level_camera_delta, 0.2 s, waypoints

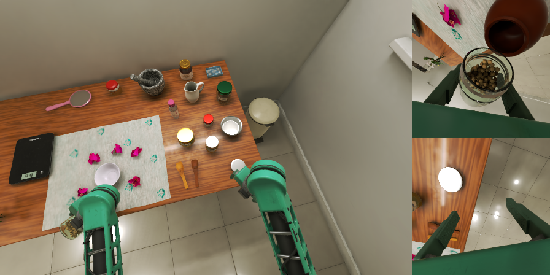R 144 639 43, -1 100 0, 68 1 -73, 104. L -458 654 -74, -66 70 -27, 64 34 -69, 70. Base. Camera 738, 0 93 36, 100 0 0

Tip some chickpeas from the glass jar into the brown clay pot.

R500500500 L503494503489500510491 B500500500
